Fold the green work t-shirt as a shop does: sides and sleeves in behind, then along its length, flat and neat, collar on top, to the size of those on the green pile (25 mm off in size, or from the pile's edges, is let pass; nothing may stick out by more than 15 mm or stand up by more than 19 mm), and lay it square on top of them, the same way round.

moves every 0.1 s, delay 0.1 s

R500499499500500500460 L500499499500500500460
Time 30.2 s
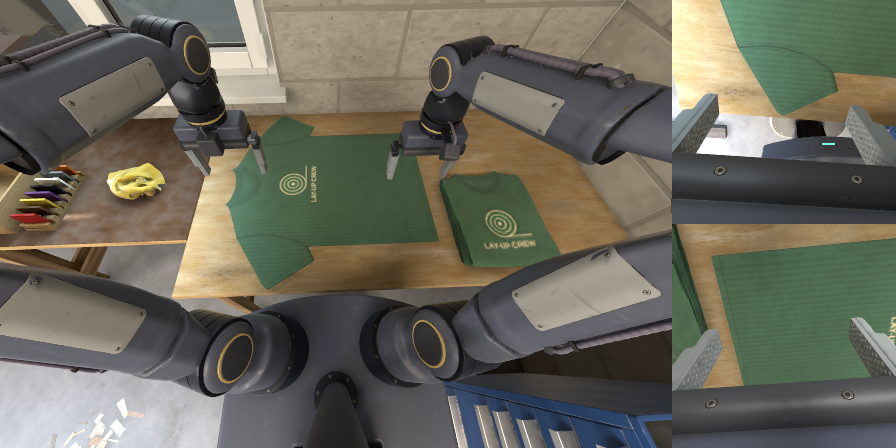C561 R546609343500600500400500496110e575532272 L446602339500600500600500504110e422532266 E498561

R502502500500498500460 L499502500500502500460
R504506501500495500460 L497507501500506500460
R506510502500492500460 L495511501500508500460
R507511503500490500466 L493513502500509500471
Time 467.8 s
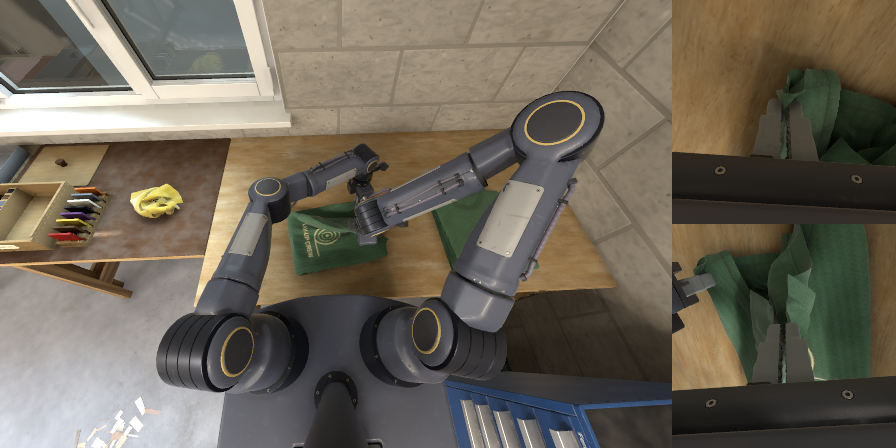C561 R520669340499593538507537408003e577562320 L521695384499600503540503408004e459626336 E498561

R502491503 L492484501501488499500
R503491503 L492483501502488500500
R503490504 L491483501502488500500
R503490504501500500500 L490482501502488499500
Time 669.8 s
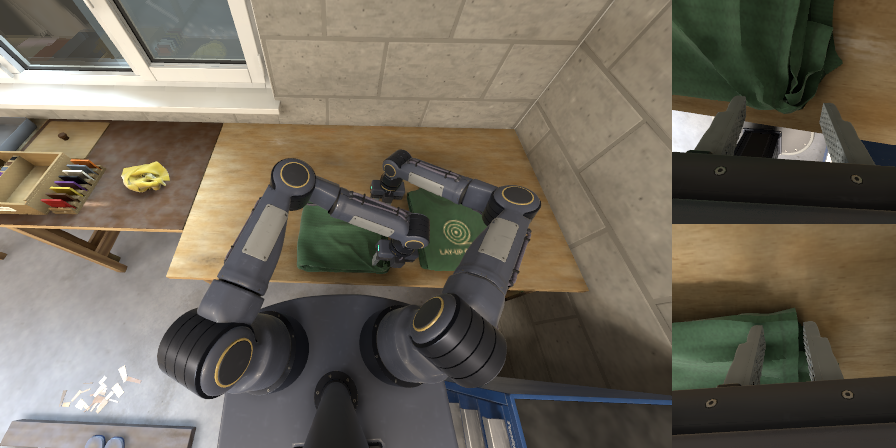C561 R543698378494600500600506496033e600619325 L540691319486599501599514497064e476607334 E498561

R499507500501500499500
hold
R499500499
hold
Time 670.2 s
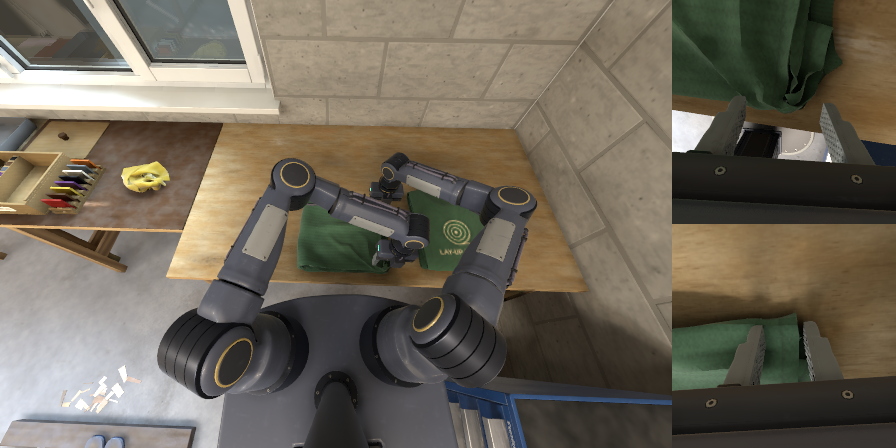C561 R542701379495600500600505497033e599621325 L540691319486599501599514497064e475607334 E498561

hold
R499499499500500500497
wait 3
R499499499500500500497
hold
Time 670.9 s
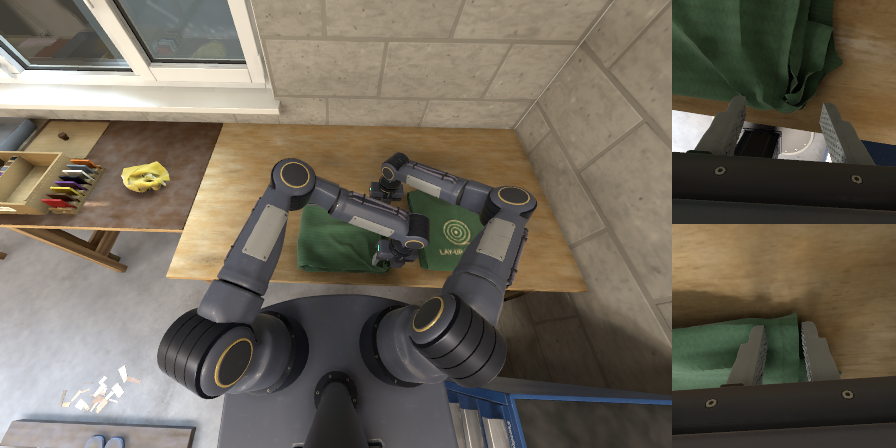C561 R542701379495600500600505497030e599621325 L540691319486599501599514497064e475607334 E498561

R499499499500500500497
hold
R499499499500500500497
hold
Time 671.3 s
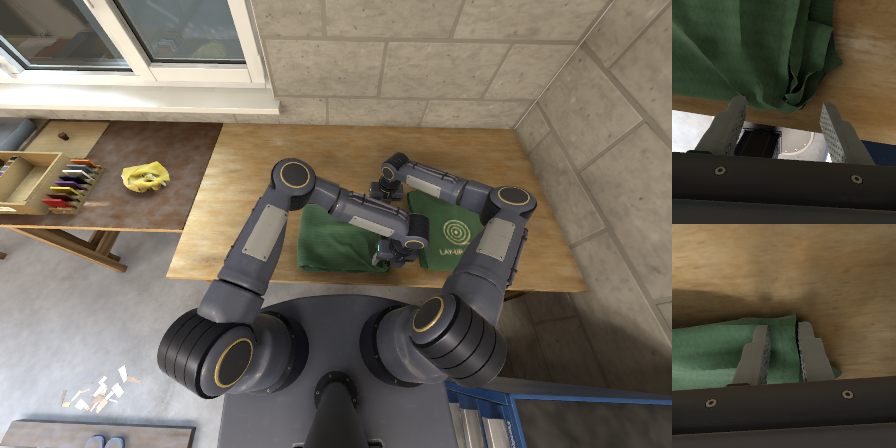C561 R542701379495600500600505497024e599621325 L540691319486599501599514497064e475607334 E498561

R499499500500500499497
Re498505500
R499499499500500500497
R500500499
